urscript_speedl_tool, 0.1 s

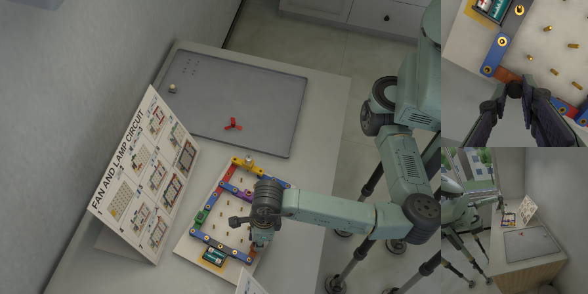R 137 1161 502, 0 100 0, -3 0 100, 20. Base. Camera 1227, 2 82 58, 100 -3 0

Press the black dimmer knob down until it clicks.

speedl(in_tool([0.000, 0.000, -0.020, 0.00, 0.00, 0.00]), a=5)
rq_move(229)
set_base([0.000, 0.000, 0.00])
